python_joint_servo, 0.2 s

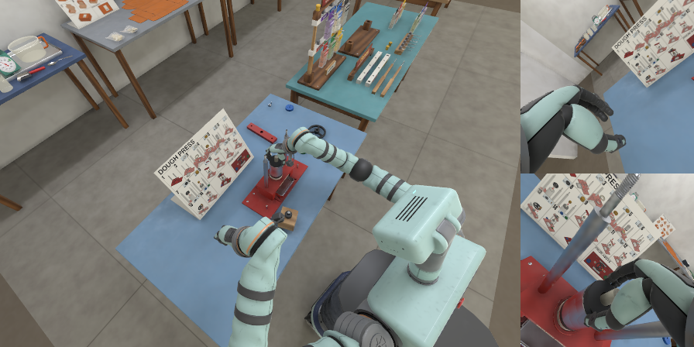R joints 92 25 -23 72 74 -115 66, 708 -57 193, 0 3 -100, 98 20 0, 49, tips 14 8 105, 17 69 105, 4 70 105. L joints 145 93 -81 109 137 -128 110, 498 310 382, 0 0 -100, -93 -37 0, 33, tips 12 -17 104, 17 -62 105, 4 -62 105. Torso joints 103. Base. Camera 283 378 1019, 43 -35 -83, -69 -73 -5
right.servo_j([1.611, 0.437, -0.409, 1.252, 1.288, -2.007, 1.161])
right.gripper.move(0.049)
right.move_thumb(0.014, 0.008, 0.105)
right.move_index(0.017, 0.069, 0.105)
right.move_middle(0.004, 0.070, 0.105)
left.servo_j([2.526, 1.625, -1.410, 1.896, 2.400, -2.232, 1.922])
left.gripper.move(0.033)
left.move_thumb(0.012, -0.017, 0.104)
left.move_index(0.017, -0.062, 0.105)
left.move_middle(0.004, -0.062, 0.105)
torso.move(0.103)
base.move(0.000, 0.000, 0.000)

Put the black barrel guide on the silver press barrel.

right.servo_j([1.609, 0.437, -0.410, 1.253, 1.287, -2.005, 1.160])
right.move_thumb(0.014, 0.007, 0.105)
right.move_index(0.017, 0.070, 0.105)
right.move_middle(0.004, 0.071, 0.105)
left.servo_j([2.526, 1.624, -1.409, 1.895, 2.400, -2.232, 1.922])
left.move_thumb(0.012, -0.016, 0.104)
left.move_index(0.017, -0.063, 0.105)
left.move_middle(0.004, -0.063, 0.105)
